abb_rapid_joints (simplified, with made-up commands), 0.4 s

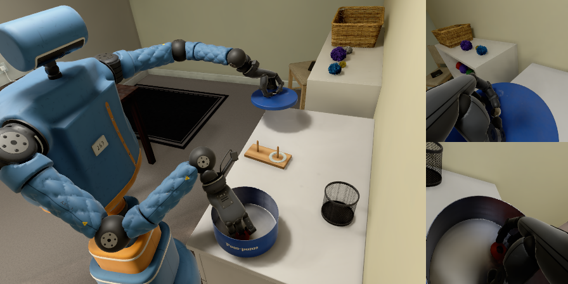R joints 46 12 -36 91 1 -109 81, 586 -177 28, 7 13 -99, 62 -79 -7, 30, tips 17 15 108, 27 78 109, 6 44 75, -13 40 67. L joints 85 54 -81 86 49 -66 97, 665 383 132, 32 -28 -91, -65 -76 0, 5, tips 17 -32 107, 25 -61 109, 6 -45 63, -14 -43 56. Torso joints 428. Camera 690 -665 703, -23 77 -60, 97 20 -12
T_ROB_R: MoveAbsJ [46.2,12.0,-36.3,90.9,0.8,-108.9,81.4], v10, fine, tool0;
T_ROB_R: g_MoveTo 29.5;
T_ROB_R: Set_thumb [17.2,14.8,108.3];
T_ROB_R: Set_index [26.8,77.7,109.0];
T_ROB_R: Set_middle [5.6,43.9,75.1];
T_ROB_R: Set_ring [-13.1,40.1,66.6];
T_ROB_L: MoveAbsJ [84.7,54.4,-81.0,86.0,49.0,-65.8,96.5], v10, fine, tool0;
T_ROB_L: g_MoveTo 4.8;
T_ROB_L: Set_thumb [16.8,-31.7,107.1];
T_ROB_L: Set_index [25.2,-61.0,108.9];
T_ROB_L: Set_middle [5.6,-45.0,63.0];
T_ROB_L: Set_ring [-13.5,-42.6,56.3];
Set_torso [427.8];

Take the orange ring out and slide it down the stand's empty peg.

T_ROB_R: MoveAbsJ [52.1,13.1,-44.4,85.7,7.1,-115.5,87.5], v100, fine, tool0;
T_ROB_R: g_MoveTo 29.4;
T_ROB_R: Set_thumb [17.2,14.6,108.2];
T_ROB_R: Set_index [26.3,77.1,109.2];
T_ROB_R: Set_middle [5.6,43.9,75.2];
T_ROB_R: Set_ring [-13.1,40.0,66.7];
T_ROB_L: MoveAbsJ [84.8,54.4,-81.0,86.1,49.1,-65.9,96.5], v10, fine, tool0;
T_ROB_L: g_MoveTo 0.0;
T_ROB_L: Set_thumb [20.8,-40.7,104.1];
T_ROB_L: Set_index [24.3,-52.3,104.6];
T_ROB_L: Set_middle [5.6,-45.1,63.0];
T_ROB_L: Set_ring [-13.4,-42.3,56.5];
